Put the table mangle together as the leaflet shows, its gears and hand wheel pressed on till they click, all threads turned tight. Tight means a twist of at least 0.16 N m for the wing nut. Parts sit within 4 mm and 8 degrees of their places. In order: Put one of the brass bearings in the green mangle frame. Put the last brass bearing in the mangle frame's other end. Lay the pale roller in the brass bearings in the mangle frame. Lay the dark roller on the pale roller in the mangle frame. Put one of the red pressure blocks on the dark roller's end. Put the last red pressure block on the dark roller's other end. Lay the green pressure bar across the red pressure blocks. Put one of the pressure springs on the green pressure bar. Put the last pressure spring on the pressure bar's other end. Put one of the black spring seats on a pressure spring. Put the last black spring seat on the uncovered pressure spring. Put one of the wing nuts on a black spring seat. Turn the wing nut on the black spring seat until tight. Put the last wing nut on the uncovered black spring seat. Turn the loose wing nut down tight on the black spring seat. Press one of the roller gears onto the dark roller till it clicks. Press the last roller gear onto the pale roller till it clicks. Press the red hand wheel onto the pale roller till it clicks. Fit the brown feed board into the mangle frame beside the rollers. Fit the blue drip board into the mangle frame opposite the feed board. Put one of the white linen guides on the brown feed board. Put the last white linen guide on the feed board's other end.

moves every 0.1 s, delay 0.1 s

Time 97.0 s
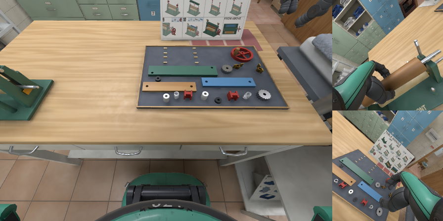C559 R560525317500600500493500600034t520524624i521573626m504573626r485634608l461624585e623523255 L348557320498600500495500400038t514482624i523430626m507430625r490457556l478458551e372525218 E500546

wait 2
L500499499500497500500
L501501499500495500500
L501505499500496500500
L501508499
L500509499e500505497
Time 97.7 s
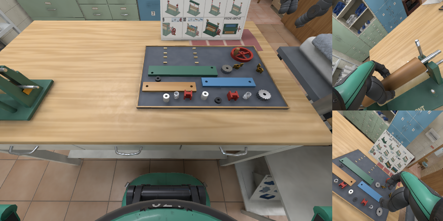C559 R560525317500600500493500600034t520524624i521573626m504573626r485634608l461624585e622523255 L348558320498600500500500400038t514482624i523430626m507430625r490457556l478458551e372525217 E500546

L500509500
L500507500
L501508499
L501504500
L501500500t505462487i498521494m499517494
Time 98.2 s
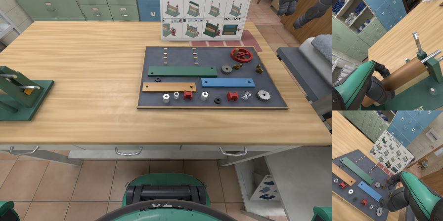C559 R560525318500600500493500600034t520524624i521573626m504573626r485634608l461624585e623523254 L348564320498600500500500400038t514482624i523430626m507430625r490457556l478458551e372527217 E500546

hold
hold
hold
L500499499t503470492i498516496m500513496
Lt501490499i499506499m500505499
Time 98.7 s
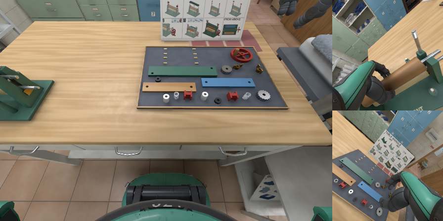C559 R560525318500600500493500600034t520524624i521573626m504573626r485634608l461624585e623523254 L348564320498600500500500400038t514482624i523430626m506429625r490457556l478458551e372527216 E500546

Lt500501500i500499500m500499500
Lt500501500i500499500
Lt500501500i500498500m500498500
Lt500502500i500498500m500498500
Lt500504499i500494499m500495499r500501501l500501501
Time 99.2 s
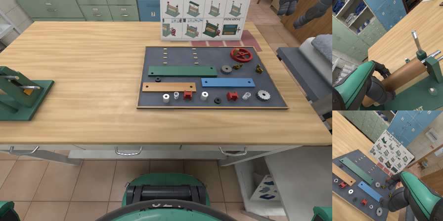C559 R560525318500600500493500600034t520524624i521573626m504573626r485634608l461624585e622523255 L348564320498600500500500400043t514485625i523427626m507427626r490457556l478458551e372527216 E500546

Li500493499m500494499r500501502l500500503
Lt501500500i500495500r500502506l500501504
Li500498500m500498500r500501504l501502506
L500498500t501497501r500501507l501502503
L500489500t500498500r500501505l500500502
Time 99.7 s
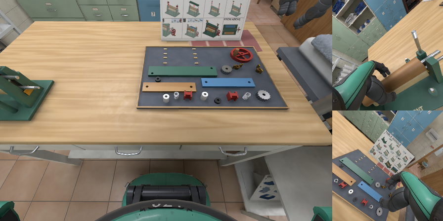C559 R560525318500600500493500600034t520524624i521573626m504573626r485634608l461624585e622523255 L348564320498600500500500400051t515487624i523421626m507421625r490459561l478460556e372527216 E500546

L500478500r500501503l500500502
L500468499r500500502
L501462499
L501458500
L500458500l501501501
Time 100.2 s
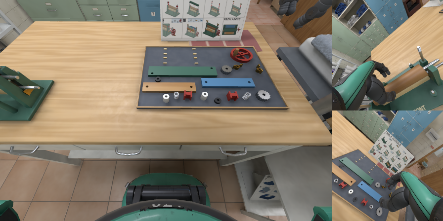C559 R560525318500600500493500600034t520524624i521573626m504573626r485634608l461624585e622523255 L348550320498600500500500400049t515485624i523421625m507421625r490460566l478460559e372526219 E500546

L500462499
L500466499
L500474500
L500481500
L500490500
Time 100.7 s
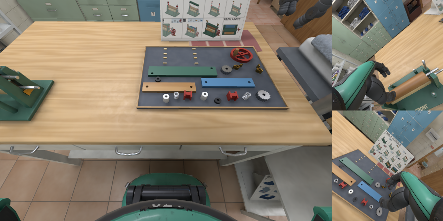C559 R560525318500600500493500600034t520524624i521573626m504573626r485634608l461624585e622523255 L348532320498600500500500400049t515485624i523421625m507421625r490460566l479461560e371524226 E500546

hold
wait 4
Rt500496501i500505501m500502500r500498502
Rt498485502i501515502m500510501r500478511l502492508
Rt497473501i502526500m501522501r503429505l508460520
Rt496470498i502526498m502528500r505414474l515425502
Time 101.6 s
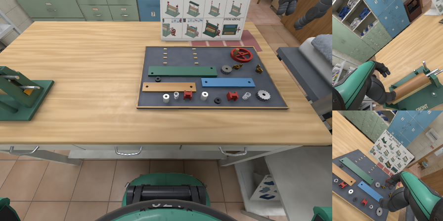C559 R560525318500600500493500600043t519519625i521579627m504576626r485629611l462622586e622523255 L348531320498600500500500400049t515485624i523421625m507421625r490460566l479461560e371524228 E500546

Rt497478496i502518496m502523498r505434451l514428472
Rm501513498r503474454l509457459
Rr501495478l503488473
Rt500498500l501498491
Ri500504499r500500498
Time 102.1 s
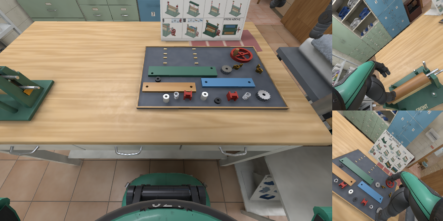C559 R560525318500600500493500600096t515489623i524602625m506606625r490540569l478539565e622523255 L348531320498600500500500400049t515485624i523421625m507421625r490460566l479461560e371524228 E500546

Rl501500498
hold
Rr500500499l500500498
R500502500500498500500t500504501i500494501m500495500l500500497 L505500499500501500500t500496500i500505500m500504500
R500506500500494500500t500510501i500488501m500489500 L518500500500505500500t500495500
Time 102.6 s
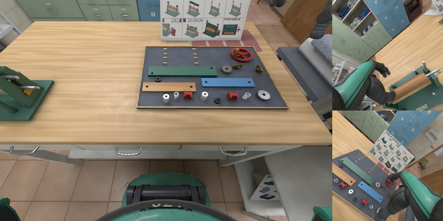C559 R560525318500600500493500600096t515488623i524606624m506606625r490540567l479539562e622523255 L348531320498600500500500400049t515485624i523421625m507421625r490460566l479461560e371524228 E500546

R500511500500489500500t500511501i500486500m500487500 L533501500500509500500i500505500m500504500
R500516500500485500500t500513500i500489500m500488500 L545502500500513500500t500496500i500505500m500504500
R500519500500483500500t500512500i500488500m500488500 L553502500500515500500t500496500i500504500m500504500
R500520500500482500500t500513500i500487500m500488500 L555503500500516500500t500499500i500501500m500501500
R500520500501481500500t500514500i500488500m500488500 L556504500499516500500t500493499i500504499m500503499r500500499l500500499
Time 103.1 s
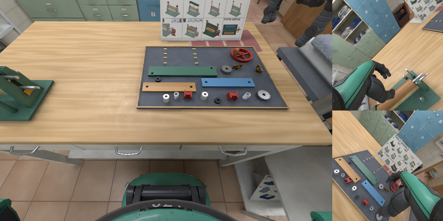C559 R560532318500600500472500596070t515504624i524588625m506589625r490540566l479539560e625526249 L366532320498600501483500401036t515479624i523428626m507428625r490460566l479461560e371524224 E500546

R500520500501481500500t500512500i500489500m500488500 L556505500499516499500t499500500i500501500m500500501r500500499l501500500
R500519501501481500500t500510500i500495500m500495500 L556505500500516499500t500495499i500503499m500502500l500500499
R500520501500482500500t500502500i500496500m500495500 L556507500500516499500t501485496i499508498m499507498r500500498l500499498
R500520501500482500500t500502500m500497500 L556509501500516500500t500501500i500499500m500501500r500500501l500500501
R500520500500481500500m500499500 L555511501500516500500r500500501l500500501
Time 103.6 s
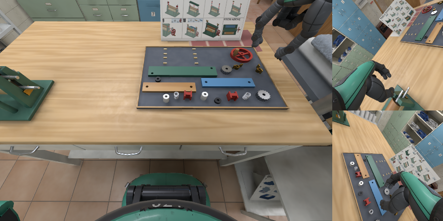C559 R560542318500600501441500581039t515520624i524573625m506575625r490540566l479539560e627527241 L396535320498600501455500410025t515472623i523433624m506431624r490460565l479461558e371524226 E500546

R499520500501481501500t500507499i500496499m500497499r500501498l500501499 L554513501500516499500
R499520501501481501500t500502500i500499500m500499500r500501500l500501500 L554515500499516499500t500504501
R500520501500482500500t500505500i500497500m500497500r500501500 L554515500499515500500
R500520501500482500500t500498501i500502501m500500501r500500501l500500501 L554516501500515500500
R499520500500481500500 L553516501500515499500e504498526
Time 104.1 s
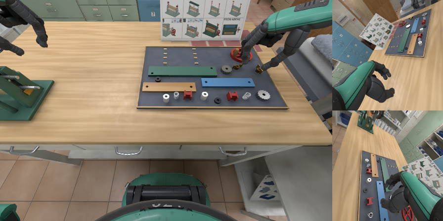C559 R560552318499600501419499559033t515523624i524570625m506572625r490540565l479539559e627529240 L422541320498600500434499425032t515477624i523430625m507430625r490460566l478461559e372524235 E500546

R499520500500481500500i500502500 L553516500500515499500e505497529
R500520500501481500500t500499500 L553515500500515500500e508497532
R500521500501481500500 L553517501500515500500e511500536
R500518501500482500500e497504510 L553515502500515500500
R499518501500484500500 L553516500500515500500
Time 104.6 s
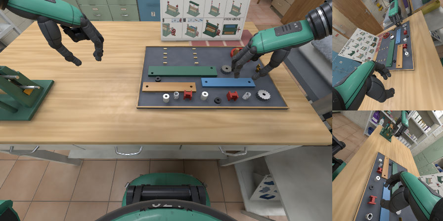C559 R559564318499600502403498525035t515522625i524572625m506571626r490540566l478539560e626532244 L453550320498600500414498448032t515477624i523430625m507430625r490460566l478461559e376523252 E500546

R500514500500486500500 L554516500500516499500
R500511499500489500500 L554516500501516499500
R500507500500493500500 L553516501501515500500
L553516501500515500500e532502538
R500501500500499500500 L553516500500515499500e536502536
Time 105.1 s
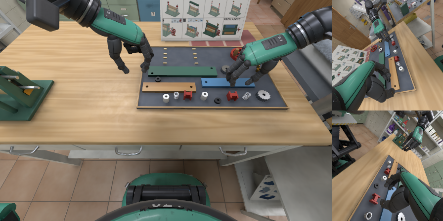C559 R559571318498600501400498502035t515522625i524572625m506571626r490540566l478539560e624535249 L482559320498600501403498475032t515477624i523430625m507430625r490460566l478461559e388525273 E500546

L554515500500515499500e539505534
L552515500500514500500e541507531
L548514501501514500500e540507526
L541512501501512499500e536506520
L531509500500509499500
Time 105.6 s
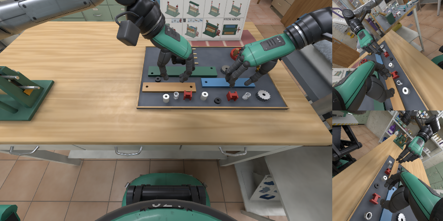C559 R559572318498600501400498501035t515522625i524572625m506571626r490540566l478539560e624535249 L509567320498600501400498501032t515477624i523430625m507430625r490460566l478461559e410527291 E500546

L520506500500505499500
L509502500
L502500501501501500500
hold
hold
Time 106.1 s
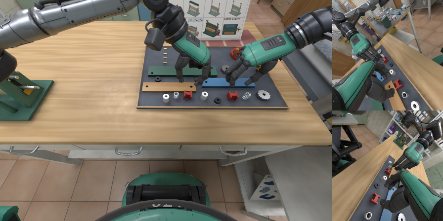C559 R559571318498600501400498501035t515522625i524572625m506571626r490540566l478539560e624535249 L519570320498600501401498511032t515477624i523430625m507430625r490460566l478461559e419529295 E500546

hold
hold
L499500500
hold
L499500500
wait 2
R503510500500500499500
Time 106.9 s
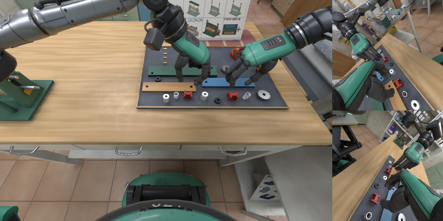C559 R559571318498600501400498501035t515522625i524572625m506571626r490540566l478539560e624535249 L518570321498600502401498511032t515477624i523430625m507430625r490460566l478461559e418529295 E500546

R505521501499499498500
R505526501
R502524501
R500521500
R500517500 L500499499
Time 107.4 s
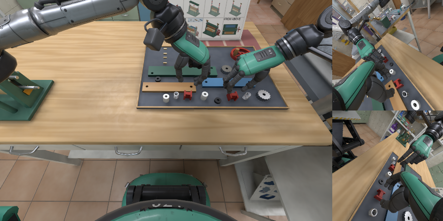C559 R561581319500600500400500500035t515522625i524572625m506571626r490540566l478539560e624537249 L518570320498600502401498511032t515477624i523430625m507430625r490460566l478461559e418529295 E500546

R500510500
hold
hold
hold
Rt500506500i500495500m500494500
R500500500
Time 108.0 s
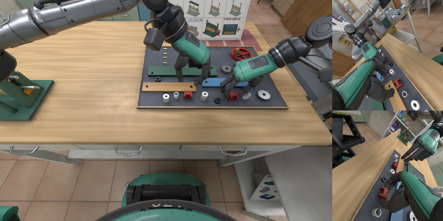C559 R561586319500600500400500500035t515522625i524572625m506571626r490540566l478539560e624538249 L518570320498600502401498511032t515477624i523430625m507430625r490460566l478461559e418529295 E500546

Rt500506500i500495500m500494500
Rt500506500i500495500m500494500
Rt500501500i500495500m500499500
Rt501511497i499496499m500495498r500500499l500500499
Rt502522493i499491497m500490495r500500497l501500497
Rt503531488i498488495m500486493
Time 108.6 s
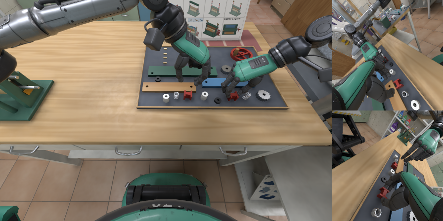C559 R561586319500600500400500500024t515527625i524566626m506565626r490540566l478539559e624538249 L518570320498600502401498511032t515477624i523430625m507430625r490460566l478461559e418529295 E500546

R500494499t503529489i498487496r500500497 L501499500500499499500
R500484499t502529489i498486496m499485494r500500497l501500498 L504496500499499498500
R500473499l500500498 L504496500
R500465500i498485495r500500497l500500498 L503497500
R500466500r500500497l500500498 L501499500500499500500
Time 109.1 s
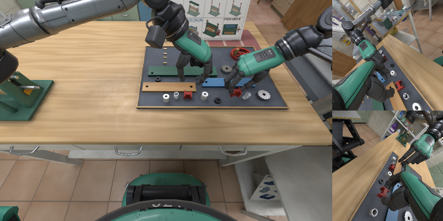C559 R561578319500600500400500500022t515529624i524566626m506565625r490540561l479539555e624537249 L520569320500600501401500510032t515477624i523430625m507430625r490460566l478461559e419529295 E500546

R500473500
R500483499r500501497l500501498
R499492499
hold
Rt503529489r499501499l500501498
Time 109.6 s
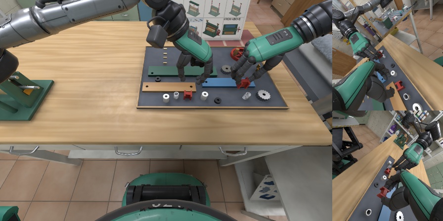C559 R561568319500600500400500500022t515529624i523565625m506565625r490541557l479540553e624535250 L520569321500600501400500509032t515477624i523430625m507430625r490460566l478461559e419529295 E500546

hold
R500499500 L500506501500501500500
Rr500502499 L501519502500502499500
L502528502500503499500
L501529501
L500526500e499509499
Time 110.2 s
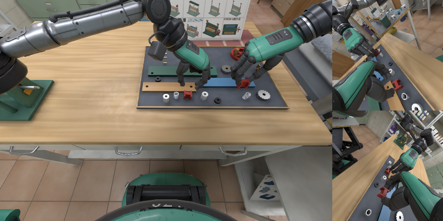C559 R561568319500600500400500500022t515529624i523565625m506565625r490543556l478541551e624535250 L520576321501600501401501512032t515477624i523430625m507430625r490460566l478461559e419533295 E500546

L500522500501500499500
L500515500
L500507499
hold
L500500500
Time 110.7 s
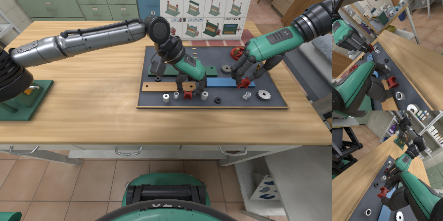C559 R561568319500600500400500500022t515529624i523565625m506565625r490543556l478541551e624535250 L521586321501600501401501512032t515477624i523430625m507430625r490460566l478461559e419537294 E500546

hold
Lt500495500i500504500m500505500
hold
Lt500495500i500504500m500505500
Lt500501500i500504500m499500500
Lt500499500i500499500m500501500
Lt501488497i499504499m500506498r500500498l501500499
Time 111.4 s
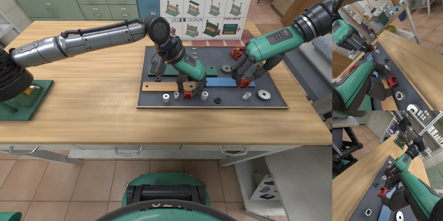C559 R561568319500600500400500500022t515529624i523565625m506565625r490543556l478541551e624535250 L521586321501600501401501512026t515474625i524433625m507434626r490460566l478461559e419537294 E500546

Lt502476493i499509497m500511496r500500497l501500497
Lt503471489i498513496m499514494
L500493499t503473490r500500497l501500497
L500481499i498514496m499515494r500500497l501500498
R494496499 L498467500t502477492i499513496m500513494l501500498
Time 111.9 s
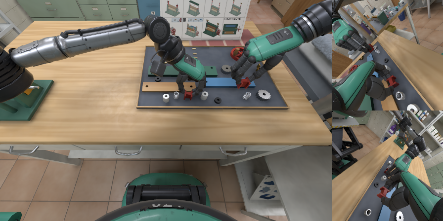C559 R561568319500600500400500500022t515529624i523565625m506565625r490543556l478541551e624535250 L521585321501600501401501512022t515471624i523434625m506434625r490460563l479461556e419536294 E500546

R484490499 L495457500t501482494i499510497m500511496r500500497l500500498
R472483498e494498515 L484457499t502479493i499511497m499512495l500500498e489480496
R463478498 L466466498499499501500t502476492i498512497m499513495r500499497l500500498e474484489
R457474497 L452474498t503473490i498513496m499514494l500499498e464490482
R455474497 L446480498499499500500i498515495r500499498e461495478
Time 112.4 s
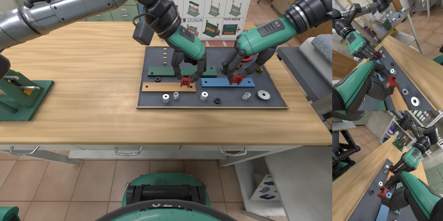C559 R550562319500600500400500500022t515529624i523565625m506565625r490543556l478541551e621535256 L513566321501600501401501512020t515470624i524434625m506437624r490460559l479461553e413529293 E500546

R455472498 L445480498500499500500t505479492i497521493m500504499r500499498
R456474497500501501500 L445481498499499501500t506480493i497523493m500503500l500499499
R456473497 L446481498499499501500
R456473497 L446481498499499501500t507479492r499499499l500499499e471495472
R455473497e472486530 L445481498499499501500e474494470
